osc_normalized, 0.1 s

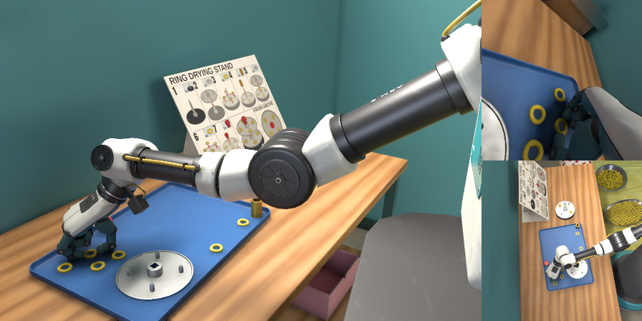R 681 -150 1, 12 -12 -99, 69 73 0, 12, tips 17 28 106, 17 66 107, 6 43 72, -10 40 64, -21 39 58. Base. Camera 137 380 502, 36 -85 -39, -92 -39 0

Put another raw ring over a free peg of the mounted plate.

[-0.011, -0.018, 0.045, -0.002, 0.002, -0.027, 1.00, 0.006, 0.006, 0.000, 0.000, 0.000, 0.000, 0.000, 0.000, -0.006, 0.000, 0.000, 0.000, 0.000, 0.000, 0.000, 0.000, 0.000, 0.000]
